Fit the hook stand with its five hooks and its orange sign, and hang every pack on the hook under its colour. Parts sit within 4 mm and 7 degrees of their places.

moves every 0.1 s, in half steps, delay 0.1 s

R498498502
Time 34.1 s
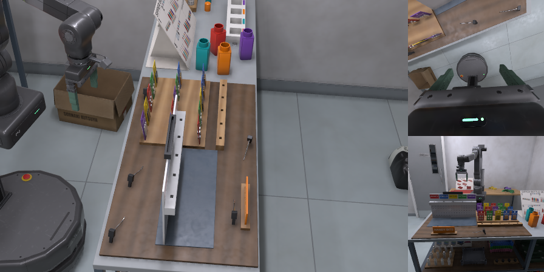C543 R423761568500600500469500405110e352671618

B504502503
B513507512
B525514523
B537521533
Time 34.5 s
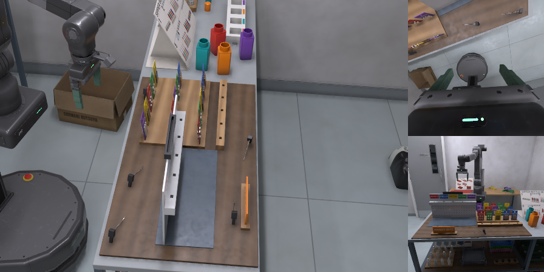C543 R431760573500600500473500404110e359670620

R507502504 B545527540
B550530544
B551530545
B548528544
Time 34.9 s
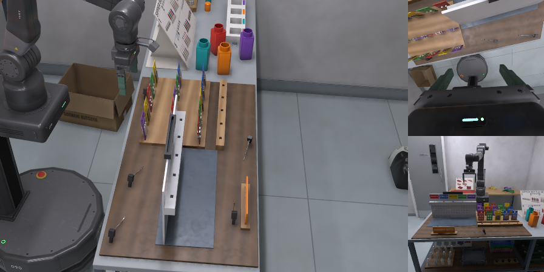C543 R462761594500600500485500401110e384671632

B542525539
B534519530
R494498499 B522513520
B510506509
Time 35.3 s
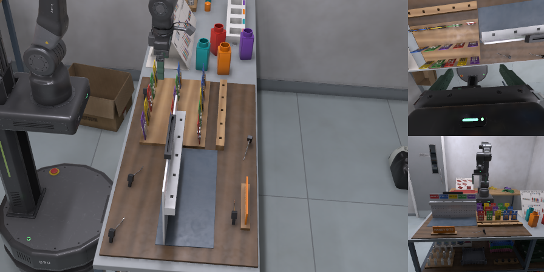C543 R483761613499600500495500400110e400670643

hold
hold
hold
hold
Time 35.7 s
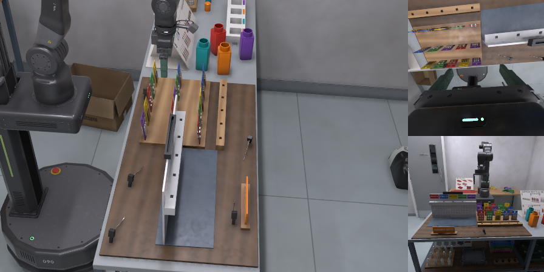C543 R482761613500600500495500400110e401671643

hold
hold
R493516486495514497460
R486536471489530494460
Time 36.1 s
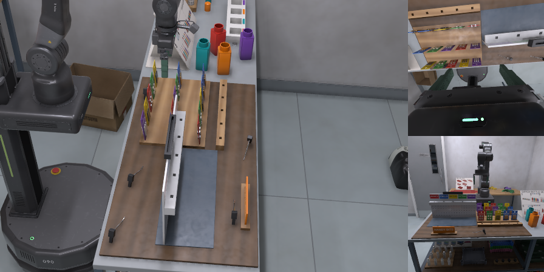C543 R482762612501600499491499400110e401671643

R478554457484546489460
R474568446480556486500
R471576441478562485500
R471578439476564485460
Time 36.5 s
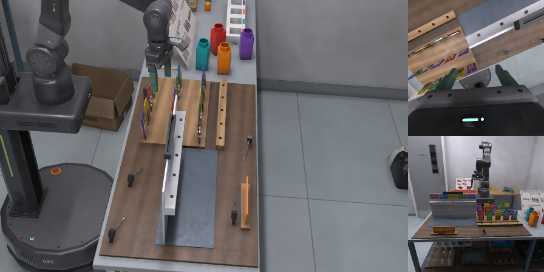C543 R477776601506599484452489413070e402671642

R470578437475566485470
R468576436475566483500
R468578438477566483500
R466578438476566485500
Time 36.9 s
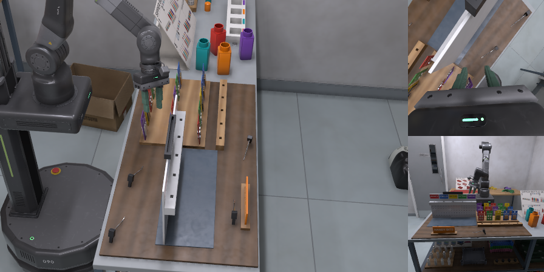C543 R471793587504593464415484449040e411674638

R466578438475564485500
R465578440475564485500
R465576440477564483500
R467572442476562485500
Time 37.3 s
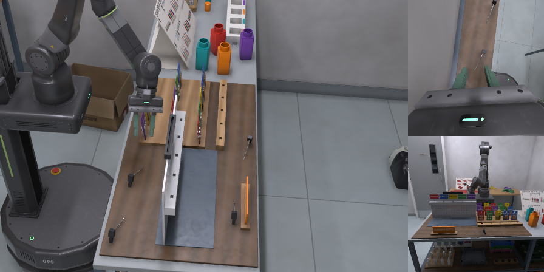C543 R463811574492586449401490498040e428683628

R469560453480554488500
R477546465486540489500
R482530478489526492500
R488518487493516496500
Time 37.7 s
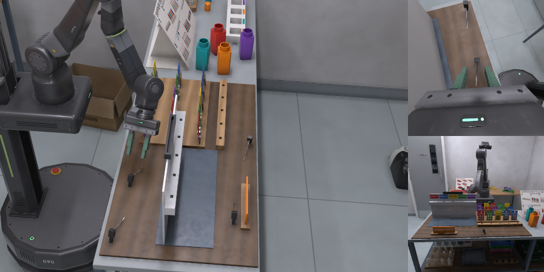C543 R458821565481581444405499530040e438692619

R493510494496510497500
R496504497498506498500
hold
hold
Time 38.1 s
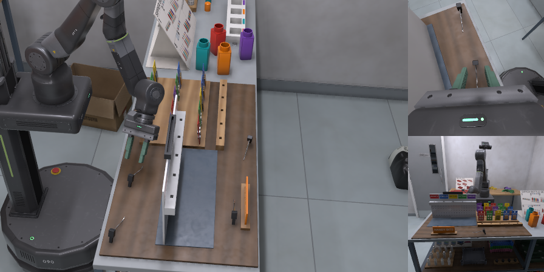C543 R458823564479580443406500535040e440693618

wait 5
R496498501
hold
hold
hold
R496518491
R492536478500502500500
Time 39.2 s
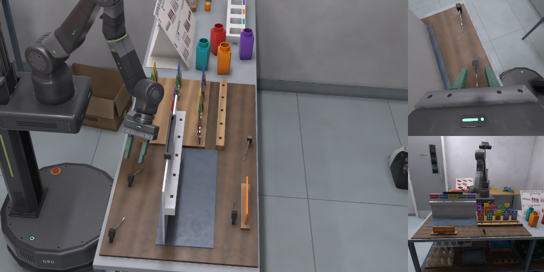C543 R457823564479580443406500535040e440694617

R490546469
R488544469500502500500
R487540475
R490532480
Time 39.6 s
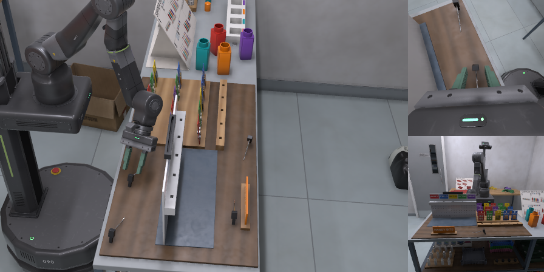C543 R455833557478580444407500536040e444702608

R494516489
hold
R498498502
R498498502500500500469
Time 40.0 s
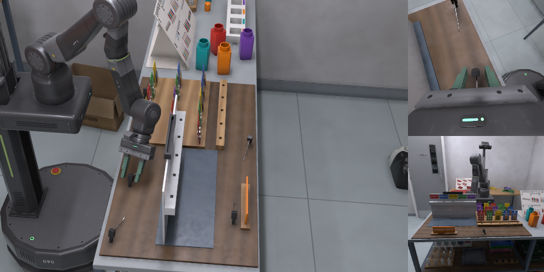C543 R455837555478580444407500536040e445704605

hold
hold
hold
hold
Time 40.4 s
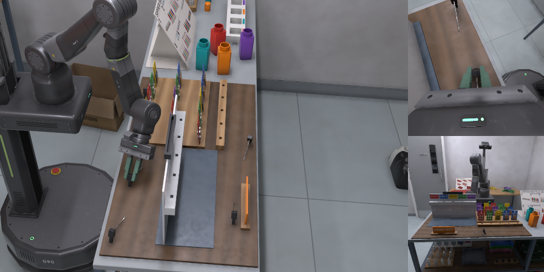C543 R454837555478580444407500536017e445704605

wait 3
R498476502
R498452508
R504436529
R511432555
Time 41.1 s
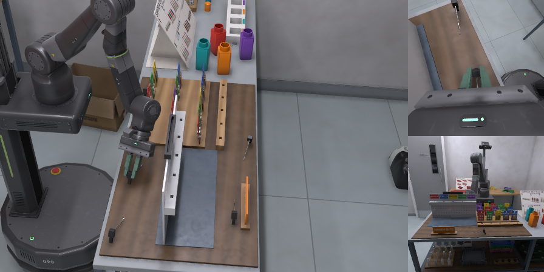C543 R454830556478580444407500536017e441697611

R516436575
R518440583
R518442585
R518442585
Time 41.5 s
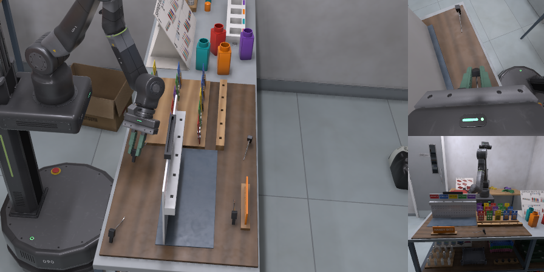C543 R459816572479580444407500536017e435687628

R519442586
R522442584500504500500
R526444583500506498500
R532444582503510496500
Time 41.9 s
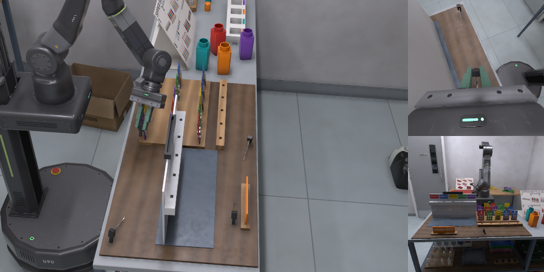C543 R463804590478580444407501537017e428681642

R539444579505516497500
R548446575505522495500
R560450567506530491500
R570454557506540489500
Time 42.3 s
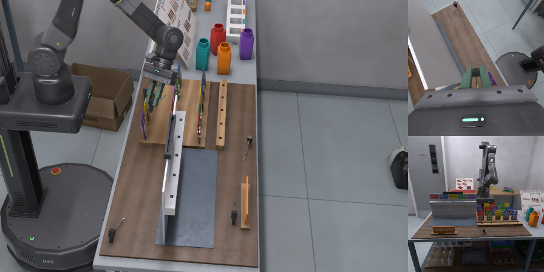C543 R473792607474582449413503549017e425679649

R582464539509552487500
R587474522511560484500
R578486495514566480500
R561494469514568480500
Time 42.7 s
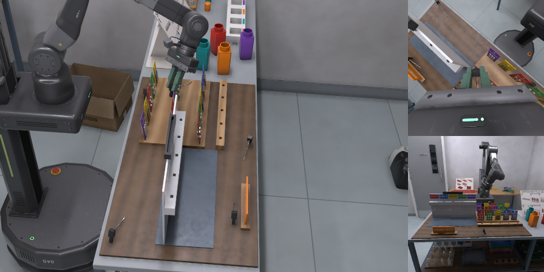C543 R491785615467589468440506580017e435685647

R536504442512568480500
R515512424512564482500
R497514422509552485500
R489514433506538489500
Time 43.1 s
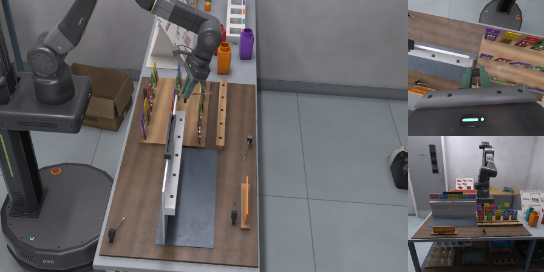C543 R498787602469595493486503599017e439689634

R487510453504524493500
R490506469501514494500
R493504484500508498500
R493502493500504498500
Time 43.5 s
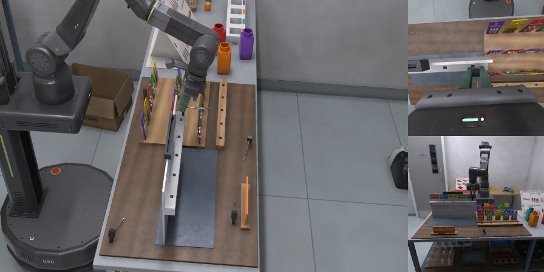C543 R496789592474597501503500600017e438689629

R496500497
hold
hold
hold
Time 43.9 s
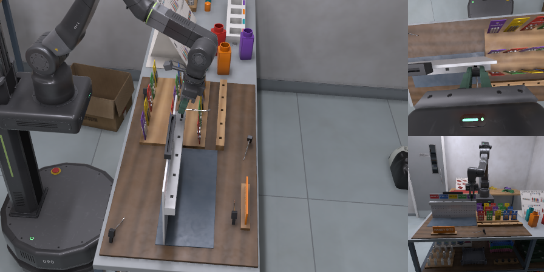C543 R496789591474597501504500600017e438689629

hold
R498500502
R494504501501500496500
R492508500499500494500
R492506498499500494500
R494506499501500494500
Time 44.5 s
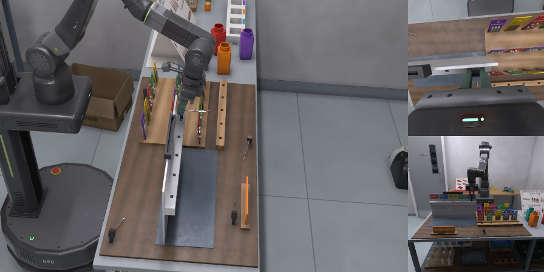C543 R495791591478597501504500600017e437688629

R494508499501500494500
R492510500499500494500
R494510501
R494510501500500498500
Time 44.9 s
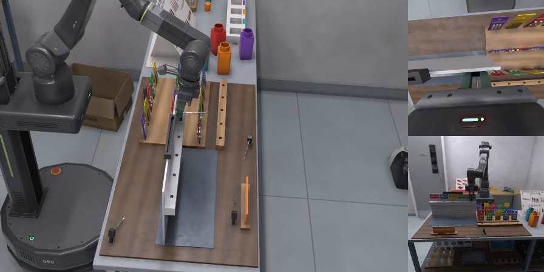C543 R494793591482598501504500600017e435687629

R494512501
R494510501500500500500
R493512503
R493512503
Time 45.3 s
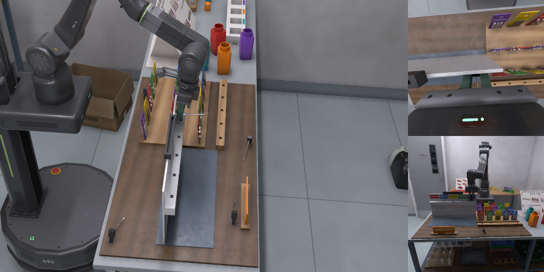C543 R494795591484599501504500600017e435687628

R493514503
R493514503
R493516503
R494520501
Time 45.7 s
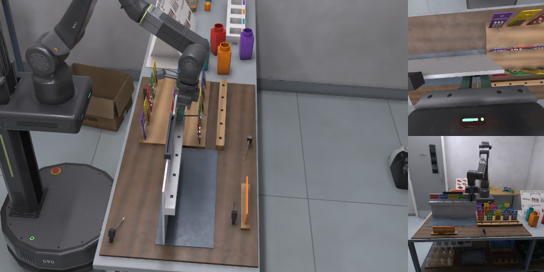C543 R494797591483599501504500600017e436688628

R492522500
R491520502
R498498500500500500500
hold
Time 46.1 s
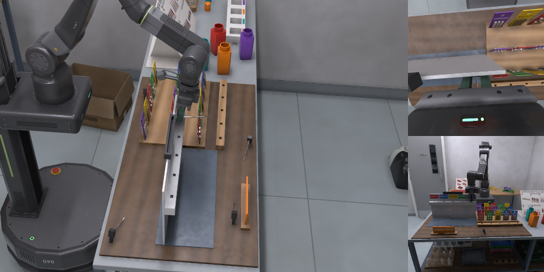C543 R494797591483598501504500600017e437689628

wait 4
R498500502
R498502502
R498504502
hold
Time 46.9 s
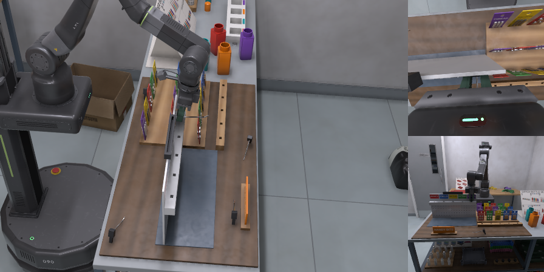C543 R494797591482598501504500600017e437689628

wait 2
R498506502
hold
R500504502
R500504500
R498504500
R496504499
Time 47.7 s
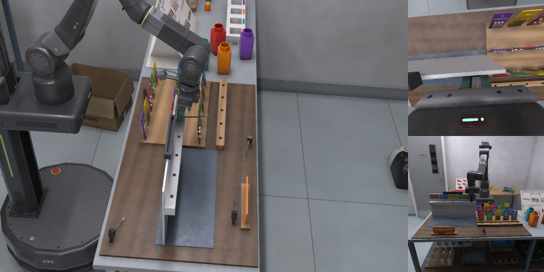C543 R494797590482598501504499600017e437689628

hold
R496504501
R494504501
R495504503
R495504505
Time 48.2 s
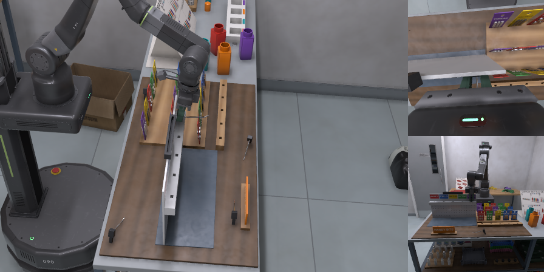C543 R494797590483599501504500600017e437689628

hold
R497506504
R499506506
R499504506
R499504504
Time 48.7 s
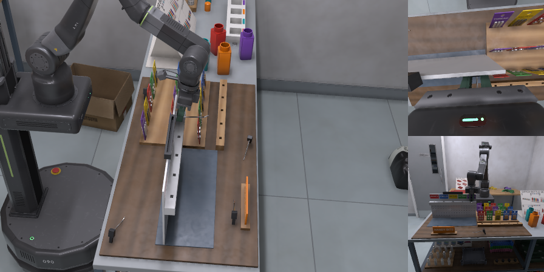C543 R494797591482598501504500600017e437689628

R502504502
hold
R502506500
R502504500
R502504498
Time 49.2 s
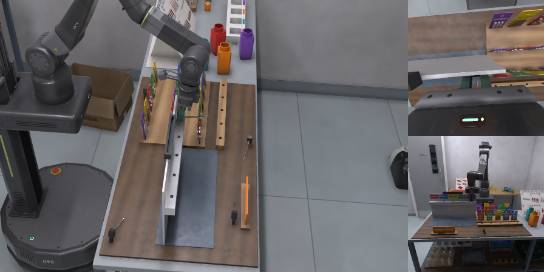C543 R494797591482598501504500600017e438689628

R501504496
R499504496
hold
R497504495
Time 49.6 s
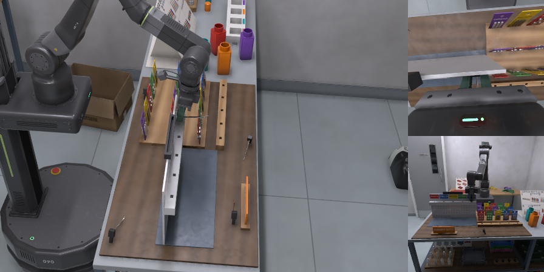C543 R494797590482598502504499600017e438689628

hold
R495506497
R493504496
hold
R490504498
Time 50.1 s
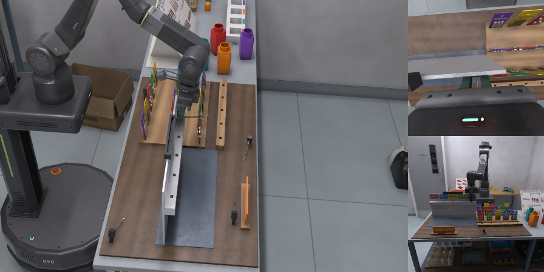C543 R494797590483599502504499600017e437689628

R490504500
R489504502
R491506502
R493506505
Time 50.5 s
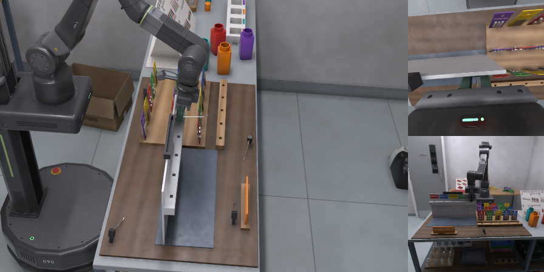C543 R494797590484599501504500600017e436688628

R493506507
R494506507
R496506509
hold
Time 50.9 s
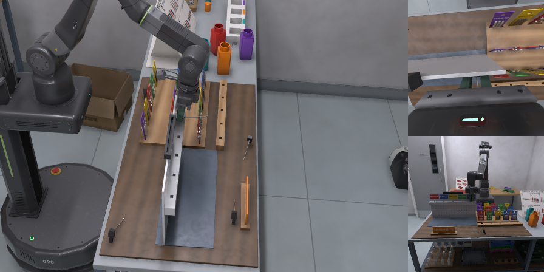C543 R494797590483599500504500600017e437688628

R496506511
R500506512
R500506510
R501506506
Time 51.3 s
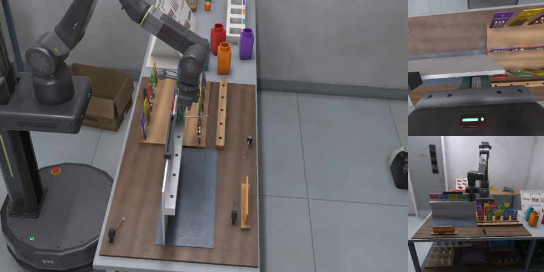C543 R494797591482598500504501600017e437689628

R501506504
R502506500
R502506500
R500504498
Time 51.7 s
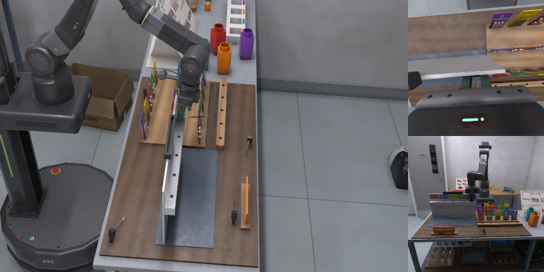C543 R494797591482598501504500600017e438689628

hold
R498504498
hold
R502504498
R503504496498498498500
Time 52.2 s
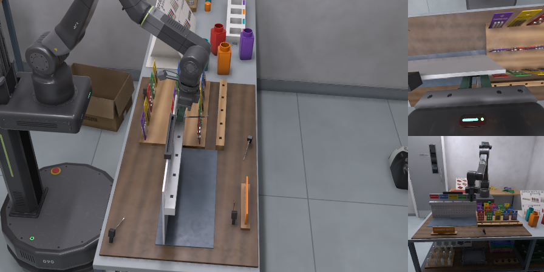C543 R494797591482598502504499600017e438689628

R501504494
R502504492
R504504491
R504506491
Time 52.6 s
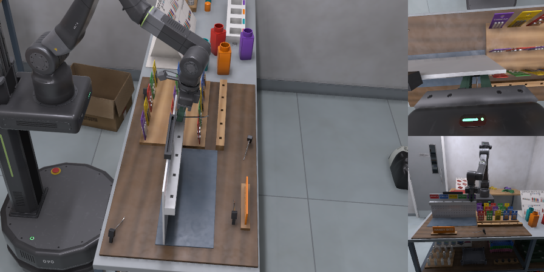C543 R494797590482598502503499600017e438689627

R502504490
R499506494498500498500
R498506498500500500500
R496506499502502500500
R495506503
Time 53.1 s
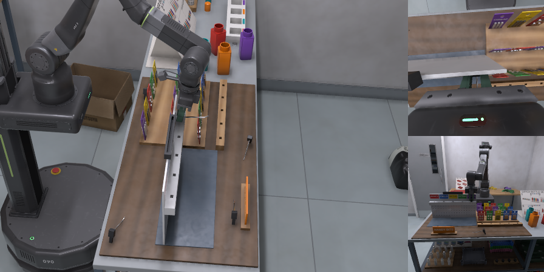C543 R494797590481598503503498600017e438689627

R497504505
R497502504
R498500502502500500500
hold
